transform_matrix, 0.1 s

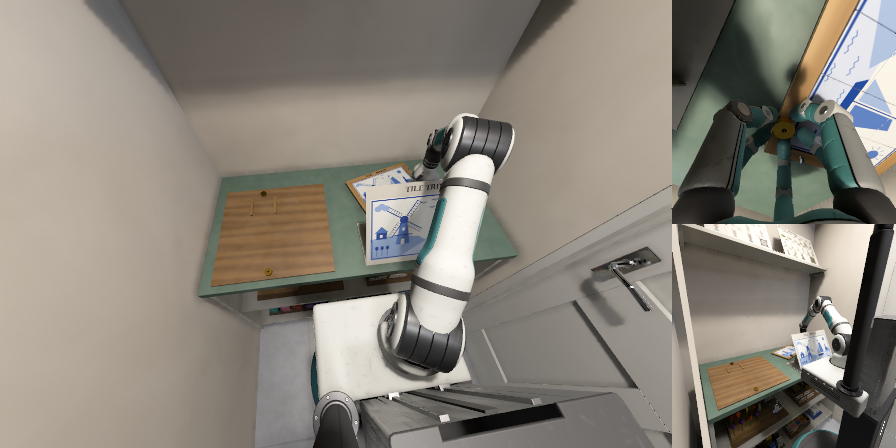R 635 -277 37, 0 0 -100, 97 -26 0, 35, tips 0 -25 146, 25 -8 146, 15 21 146, -15 20 146, -24 -8 146. Base. Head -8 56. Camera 13 176 778, 55 -7 -83, -13 -99 0
matrix: 0.257 0.966 -0.001 0.635 0.966 -0.257 -0.002 -0.277 -0.002 -0.001 -1.000 0.037; gripper: 0.035; thumb: 0.000 -0.025 0.146; index: 0.025 -0.008 0.146; middle: 0.015 0.021 0.146; ring: -0.015 0.020 0.146; little: -0.024 -0.008 0.146
base: 0.000 0.000 0.000
head: -0.135 0.977

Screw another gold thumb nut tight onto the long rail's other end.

matrix: -0.192 0.981 -0.002 0.635 0.981 0.192 -0.002 -0.277 -0.001 -0.002 -1.000 0.037; gripper: 0.033; thumb: 0.000 -0.023 0.146; index: 0.023 -0.008 0.146; middle: 0.014 0.019 0.146; ring: -0.014 0.019 0.146; little: -0.022 -0.007 0.147
head: -0.136 0.977
